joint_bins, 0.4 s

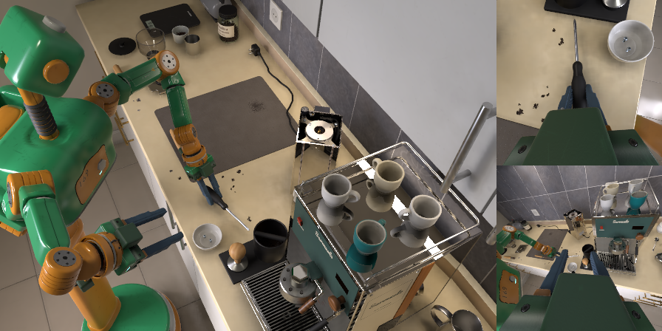R joints 149 4 132 59 -101 -111 -75, 422 -158 485, 31 80 -51, 81 -51 -30, 44. L joints 68 76 -113 120 -144 34 -135, 340 222 25, 41 -20 -89, -45 -89 -1, 23. Torso joints 937. Camera 716 -569 1262, -20 59 -78, 95 32 0

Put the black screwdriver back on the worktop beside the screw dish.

128 128 128 128 128 128 128 141 128 128 128 126 130 126 126 1 128
